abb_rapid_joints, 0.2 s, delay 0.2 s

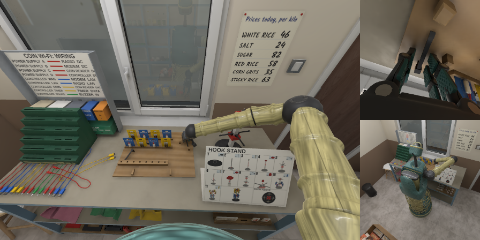R joints 96 28 55 102 -132 -47 -95, 820 -36 37, 54 12 -84, -22 98 0, 30. Torso joints 658. Base. Camera 136 1 772, 78 1 -63, 1 -100 0
MoveAbsJ [95.9,28.1,55.3,102.1,-131.9,-47.3,-94.5], vmax, fine, tool0;
g_MoveTo 29.6;
Set_torso [657.5];
Set_base [0.0,0.0,0.0];

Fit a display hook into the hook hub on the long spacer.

g_MoveTo 1.9;
